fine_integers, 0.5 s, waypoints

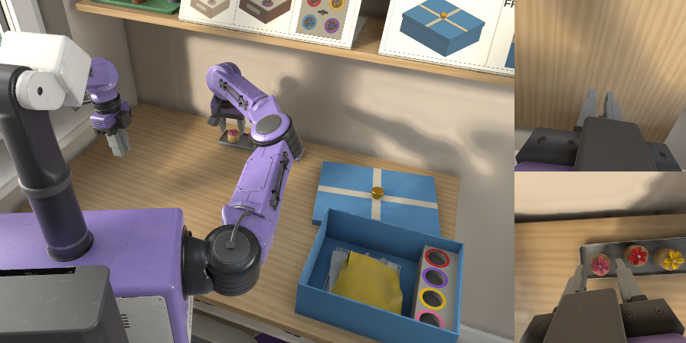R 715 -254 55, 29 -9 -95, -30 -96 0, 49. L 545 39 112, -3 -8 -100, -91 42 0, 16. Base. Camera -437 -255 841, 77 -5 -64, -6 -100 1
71511,-25387,5461,30236,-4564,4711,4866,54515,3918,11198,16529,-25886,759,1600,0,0,0

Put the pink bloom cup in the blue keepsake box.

72136,-25621,3513,30223,-4591,4731,4866,54509,3904,11203,16529,-25888,756,1600,10,0,0
